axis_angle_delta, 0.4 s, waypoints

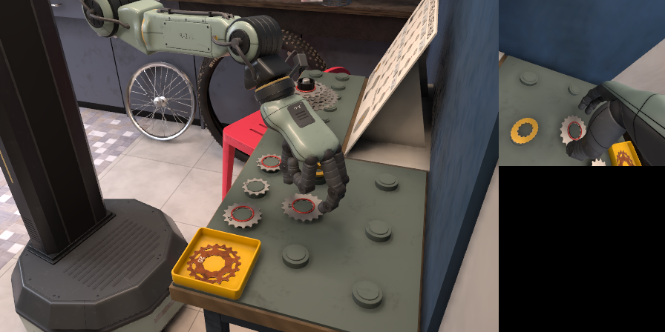R 789 -89 52, -2 -2 -100, 95 -32 -1, 73, tips 19 10 149, 31 102 150, 8 102 150, -14 48 80. Camera 1033 -659 530, -44 69 -57, 85 52 -3

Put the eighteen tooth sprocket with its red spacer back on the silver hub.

position: 0.0 0.1 -0.2; rotation: -0.15 -0.98 -0.10 0.2; gripper: 7.3; thumb: 0.1 0.0 0.0; index: 0.0 0.1 0.0; middle: 0.0 0.0 0.0; ring: 0.0 -0.1 0.0
